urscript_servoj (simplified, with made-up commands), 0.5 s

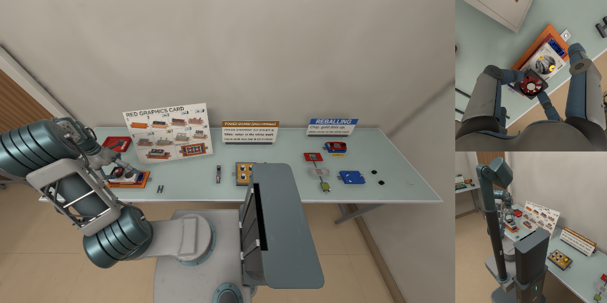R joints -4 53 30 97 0 53 -137, 492 -301 96, -1 0 -100, 4 100 0, 45, tips 0 -32 157, 97 0 156, 0 32 157, -98 0 156. Torso joints 581. Base. Head -90 52. Camera -59 87 746, 0 -62 -79, -100 0 0
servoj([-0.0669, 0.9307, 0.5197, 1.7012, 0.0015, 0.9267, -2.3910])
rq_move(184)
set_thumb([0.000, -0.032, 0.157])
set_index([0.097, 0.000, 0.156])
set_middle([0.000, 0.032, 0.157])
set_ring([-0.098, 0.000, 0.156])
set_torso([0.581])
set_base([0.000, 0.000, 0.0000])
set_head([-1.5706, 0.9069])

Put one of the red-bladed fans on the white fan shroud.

servoj([-0.0673, 0.9060, 0.5359, 1.6806, 0.0002, 0.9194, -2.3997])
rq_move(207)
set_thumb([0.000, -0.023, 0.154])
set_middle([0.000, 0.018, 0.151])
set_base([0.000, 0.000, -0.0001])
